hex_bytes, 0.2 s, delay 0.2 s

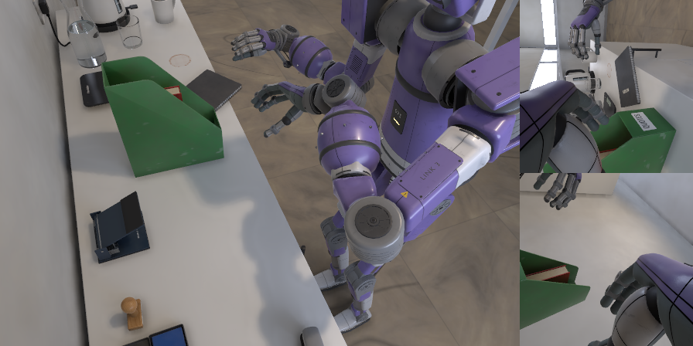R -58 732 1068, -89 18 -41, 11 -80 -59, 43, tips 15 18 125, 21 76 125, 4 76 126, -12 76 121. L 21 679 730, -76 64 -13, 16 0 -99, 76, tips 15 -1 124, 21 -92 125, 4 -93 126, -13 -92 122. Camera 1784, 1 77 64, 100 -1 0

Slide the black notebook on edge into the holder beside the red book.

8985BD7837986FAA868E380080080080080080080080080080080080080080080080080080034C800800800800800800800800800800800800
